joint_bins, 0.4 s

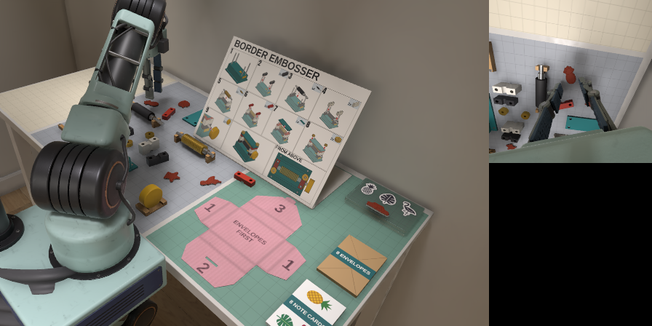R joints -35 61 25 46 -22 77 -61, 508 467 58, -1 -1 -100, 92 40 -1, 41. Torso joints 267. Base. Camera -168 -470 641, 62 50 -60, 67 -74 8

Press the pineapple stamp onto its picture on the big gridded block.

128 129 128 129 128 127 128 76 128 128 128 128
